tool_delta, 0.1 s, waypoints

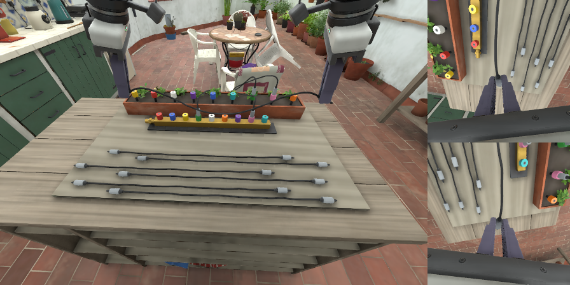R 284 212 373, 27 96 9, 28 -17 94, 13. L -239 212 400, -26 96 11, 18 16 -97, 13. Base. Head 0 46. Camera 434, 0 72 70, 100 0 0

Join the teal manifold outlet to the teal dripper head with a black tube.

R509534465497520517487 L511460465504520484487 B500500500 E501500
